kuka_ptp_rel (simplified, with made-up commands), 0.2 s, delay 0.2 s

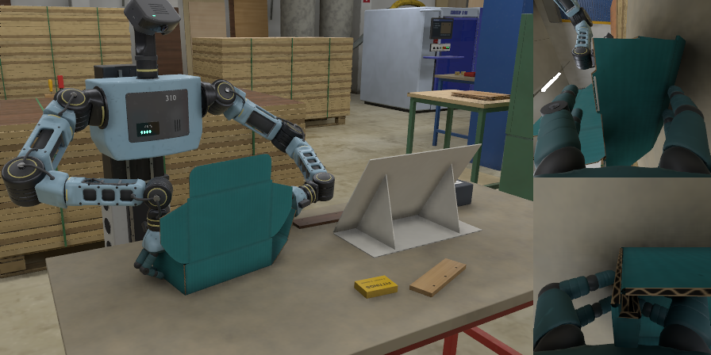R joints 51 43 -73 106 59 -87 -31, 419 -158 798, 1 -2 -100, -2 100 -2, 10, tips 19 -13 109, 19 13 109, -19 13 109, -19 -13 109. L joints 29 55 -49 86 146 -65 -102, 448 141 909, 1 -99 -16, 0 16 -99, 112, tips 19 68 131, 19 -66 131, -19 -66 131, -19 68 130. Torso joints 692. Base. Camera 1470 -635 1388, -76 58 -28, 61 79 0

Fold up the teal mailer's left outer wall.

R: GRIP(6.0)
L: PTP_REL {A1 -1.35, A2 -1.79, A3 2.09, A4 -0.09, A5 -1.80, A6 -0.31, A7 0.81}
L: GRIP(111.3)
L: SET_thumb({thumb_x 0.0, thumb_y -1.2, thumb_z 0.4})
L: SET_ring({ring_x 0.0, ring_y -1.0, ring_z 0.6})
